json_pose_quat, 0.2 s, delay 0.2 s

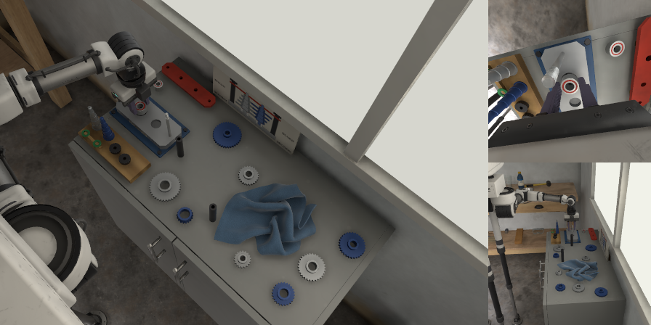R 638 308 59, 1 1 -100, 100 2 1, 33. Base. Camera 292 -294 1081, 37 25 -90, 67 -73 7
{"arm": {"position": [0.638, 0.308, 0.059], "rotation": [0.001, -0.701, -0.713, -0.004], "gripper": 0.033}, "base": [0.000, 0.000, 0.000]}

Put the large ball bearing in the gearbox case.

{"arm": {"position": [0.638, 0.308, 0.054], "gripper": 0.000}}
